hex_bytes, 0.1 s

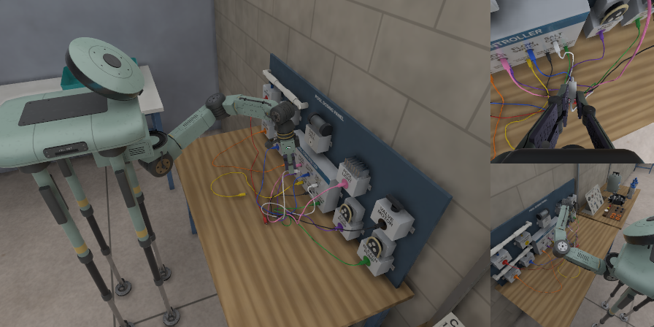R 184 814 966, 20 97 -12, 1 -13 -99, 12. Base. Camera 1072, 0 63 77, 100 0 0

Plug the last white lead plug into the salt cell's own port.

8726EE77A8198326E4FFF800800800
